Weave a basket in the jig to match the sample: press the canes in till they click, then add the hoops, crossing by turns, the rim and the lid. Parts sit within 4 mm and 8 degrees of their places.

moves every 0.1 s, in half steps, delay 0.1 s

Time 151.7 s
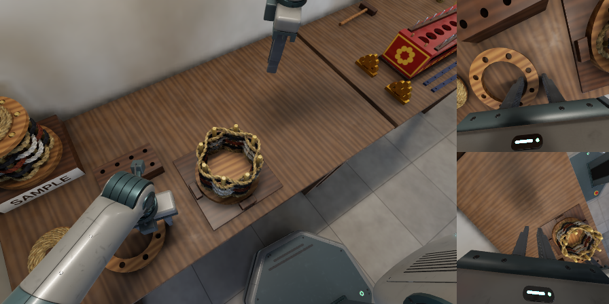C563 R531615374500600500485500401022e616551371 L458673284500600500595500532039e439577206

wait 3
L502486499
L504470501
L518438509500502500500
L534412520
L550390529501504502500
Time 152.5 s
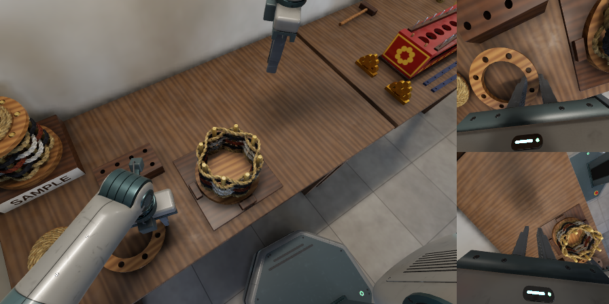C563 R530615374500600500485500401022e616551371 L459670284500600500595500532031e439576205

L561382536499506503500e497450546
L569382540
L575386544500506500500
L582394548499506498500
L587402550499506498500
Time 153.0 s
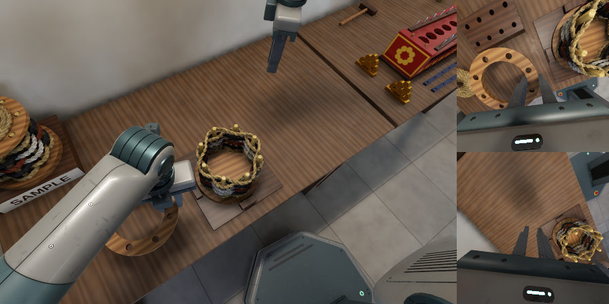C563 R531615374500600500485500401022e616551371 L471646292499600500596501529031e439566214

L596412556500508500500
L602424562500508500500e520436614
L610442566500508500500e528438624
L615460570500508500500e538442633
L618484571500508500500e543458637
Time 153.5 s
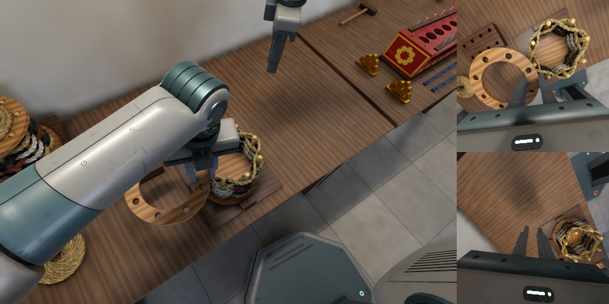C563 R531615374500600500485500401022e616550371 L491628304500600500597500524031e442553236

L617502569500508500500e547472634
L602516562502508499500e545488618
L582522548502506499500
L552518528
hold
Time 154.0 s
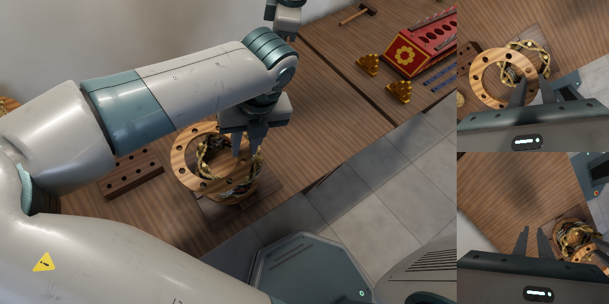C563 R531615374500600500485500401022e616550371 L513628318499600500598501519031e452547263

hold
hold
hold
L518502511
L535506522
